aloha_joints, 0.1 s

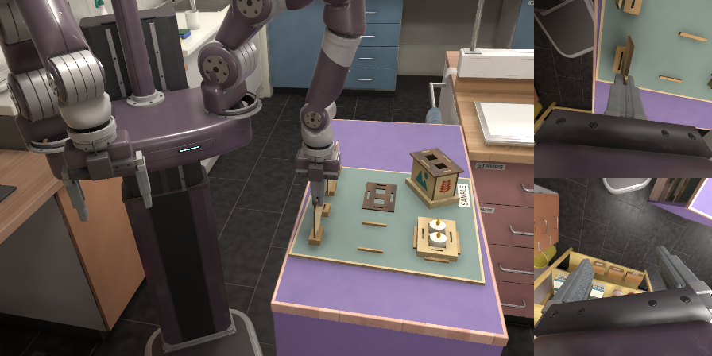R joints -22 13 3 127 0 37 22, 342 -76 333, 0 0 -100, 0 100 0, 94. L joints 50 33 30 133 0 -16 -81, 189 345 131, 0 0 -100, 51 86 0, 3. Torso joints 879. Base. Camera 1014 25 773, -81 20 -55, 28 96 -7
[0.881, 0.579, 0.528, 2.320, -0.002, -0.284, -1.410, 0.03, -0.378, 0.220, 0.047, 2.222, -0.001, 0.654, 0.379, 1.00, 0.879, 0.000, 0.000, 0.000]

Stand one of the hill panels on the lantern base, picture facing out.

[0.910, 0.511, 0.449, 2.325, -0.008, -0.140, -1.215, 0.00, -0.380, 0.221, 0.047, 2.220, -0.001, 0.655, 0.381, 1.00, 0.878, 0.000, 0.000, 0.000]
